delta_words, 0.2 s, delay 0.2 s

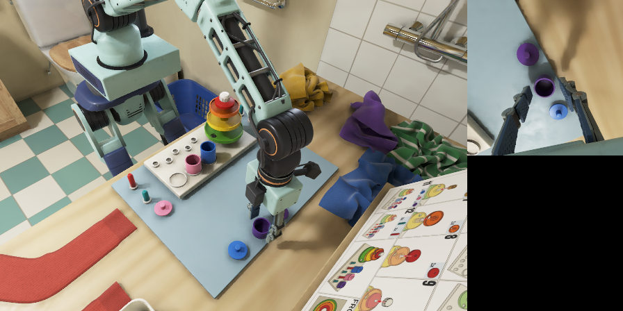R 93 584 330, 0 100 1, 53 1 -85, 57. Base. Camera 634, 3 74 68, 100 -4 0

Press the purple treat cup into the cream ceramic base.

R left 1 down 11 away 1 tipaway 0 B500500500
